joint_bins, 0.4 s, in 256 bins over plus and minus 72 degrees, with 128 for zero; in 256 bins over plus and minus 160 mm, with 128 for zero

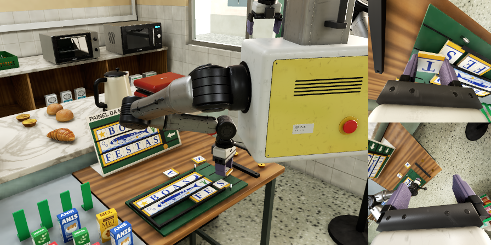R joints 113 23 -80 93 101 -104 72, 507 -60 544, 20 0 -98, 0 -100 0, 94. L joints 62 39 -104 127 53 -80 -35, 312 127 57, 0 0 -100, -77 63 0, 49. Torso joints 423. Base. Camera -724 388 697, 92 -10 -39, -12 -99 -2

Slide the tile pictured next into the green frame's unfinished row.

128 128 128 128 128 128 128 255 128 118 122 123 125 130 113 107 128 128 128 128
